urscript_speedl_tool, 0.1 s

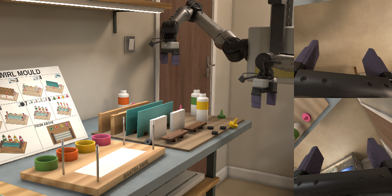R 118 144 2019, 0 100 0, -48 0 88, 94. L 480 281 1582, 0 100 0, 77 0 64, 94. Base. Camera 388, 0 16 99, 100 0 0

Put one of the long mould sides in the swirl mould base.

speedl(in_tool([0.000, 0.000, 0.000, 0.00, 0.00, 0.00]), a=5) # right
rq_move(0) # right
speedl(in_tool([-0.013, 0.017, 0.104, 0.00, 0.00, 0.59]), a=5) # left
rq_move(0) # left
set_base([0.000, 0.000, 0.00])
